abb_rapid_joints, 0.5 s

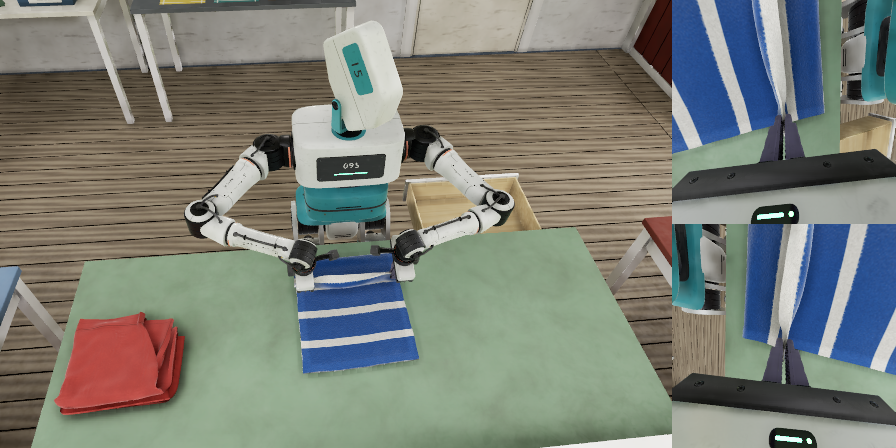R joints 88 40 -90 105 105 -98 -24, 362 -163 872, -31 -1 -95, 95 1 -31, 6. L joints 84 33 -84 104 103 -99 -17, 358 118 873, -31 -1 -95, -95 -1 31, 5. Torso joints 303. Base. Camera 1225 -173 2125, -65 8 -75, 11 99 1
T_ROB_R: MoveAbsJ [88.3,40.1,-89.7,105.4,105.0,-97.5,-24.5], vmax, fine, tool0;
T_ROB_R: g_MoveTo 6.1;
T_ROB_L: MoveAbsJ [84.1,33.4,-84.3,104.2,103.2,-98.9,-17.0], vmax, fine, tool0;
T_ROB_L: g_MoveTo 4.7;
Set_torso [303.1];
Set_base [0.0,0.0,0.0];

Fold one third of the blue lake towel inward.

T_ROB_R: MoveAbsJ [84.5,35.4,-90.9,93.2,107.0,-99.7,-31.7], vmax, fine, tool0;
T_ROB_R: g_MoveTo 6.6;
T_ROB_L: MoveAbsJ [80.6,29.5,-85.7,91.9,105.1,-101.2,-25.0], vmax, fine, tool0;
T_ROB_L: g_MoveTo 0.0;
Set_base [-0.1,0.0,0.0];
